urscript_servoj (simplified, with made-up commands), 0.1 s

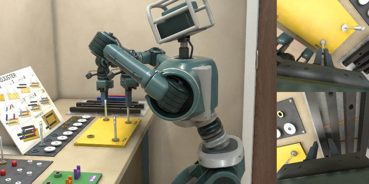R joints 105 61 -100 105 -83 91 -138, 443 -301 58, 0 0 -100, 1 -100 0, 34. L joints 123 -10 -100 96 -59 74 -55, 284 -129 102, 2 1 -100, 45 -89 0, 8. Torso joints 248. Base. Camera -96 1515 516, 19 -96 -21, -98 -19 -2
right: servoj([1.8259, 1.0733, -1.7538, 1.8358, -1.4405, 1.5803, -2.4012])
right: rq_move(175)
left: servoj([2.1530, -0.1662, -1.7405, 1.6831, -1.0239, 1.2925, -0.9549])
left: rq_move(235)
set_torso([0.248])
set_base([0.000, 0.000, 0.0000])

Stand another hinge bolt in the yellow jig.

right: servoj([1.8258, 1.0726, -1.7537, 1.8348, -1.4402, 1.5805, -2.4015])
left: servoj([2.1521, -0.1709, -1.7451, 1.6820, -1.0276, 1.2938, -0.9519])
left: rq_move(255)
set_base([0.000, 0.000, 0.0001])
